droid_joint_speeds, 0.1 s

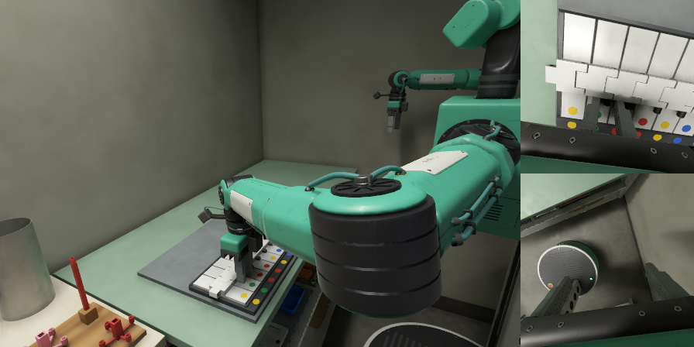R joints 24 111 -8 126 -65 92 -149, 361 -450 267, 0 0 -100, 0 -100 0, 110. L joints 109 83 -121 114 -93 78 -138, 459 474 42, 0 0 -100, 18 -98 0, 21. Torso joints 559. Base. Camera 84 869 465, 59 -75 -30, -79 -61 -4

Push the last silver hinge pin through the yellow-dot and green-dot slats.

[0.00, 0.00, 0.00, 0.00, 0.00, 0.00, 0.00, 0.00, 0.02, 0.00, 0.02, 0.01, 0.01, 0.03, 0.00, 0.81, 0.000, 0.000, 0.000, 0.00]
